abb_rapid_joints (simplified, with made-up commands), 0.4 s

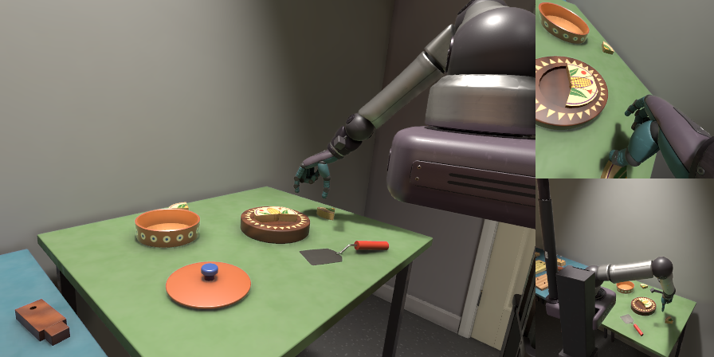R joints 84 71 43 94 -16 11 -63, 451 -339 86, 2 0 -100, 99 12 2, 48, tips 15 4 124, 15 90 125, 6 43 74, -10 40 66, -22 39 59. Torso joints 865. Base. Camera 64 567 354, 50 -83 -24, -85 -53 7
MoveAbsJ [84.1,71.4,42.8,93.8,-15.7,11.5,-63.2], v10, fine, tool0;
g_MoveTo 47.8;
Set_thumb [15.0,3.6,124.2];
Set_index [14.7,89.6,125.3];
Set_middle [6.2,43.3,74.3];
Set_ring [-9.9,40.1,66.0];
Set_little [-21.6,38.8,59.4];
Set_torso [865.0];
Set_base [0.0,0.0,0.0];

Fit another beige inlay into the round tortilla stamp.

MoveAbsJ [89.9,83.2,49.9,74.8,-20.4,37.3,-84.2], v200, fine, tool0;
g_MoveTo 48.4;
Set_thumb [15.0,3.0,124.2];
Set_index [14.7,89.8,125.3];
Set_middle [6.2,43.2,73.7];
Set_ring [-9.9,40.0,65.7];
Set_little [-21.2,38.7,59.0];
Set_torso [864.0];
